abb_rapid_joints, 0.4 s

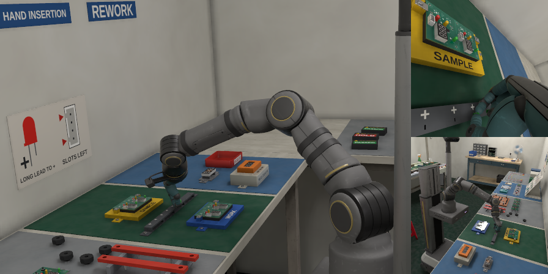R joints 33 44 40 80 -72 57 71, 600 -135 13, -11 -13 -99, 74 -68 1, 0, tips 14 31 90, 16 45 91, 5 37 59. Torso joints 452. Camera -210 995 527, 51 -83 -23, -86 -51 -7
MoveAbsJ [32.5,43.6,40.0,80.0,-71.6,57.3,71.2], vmax, fine, tool0;
g_MoveTo 0.0;
Set_thumb [14.3,30.8,90.5];
Set_index [15.7,45.2,91.4];
Set_middle [5.4,36.6,58.6];
Set_torso [452.5];

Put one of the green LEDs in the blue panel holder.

MoveAbsJ [32.6,43.3,40.2,79.8,-71.3,57.6,70.8], vmax, fine, tool0;
Set_thumb [14.4,32.8,89.7];
Set_index [16.0,43.3,90.5];
Set_middle [5.3,36.5,58.4];
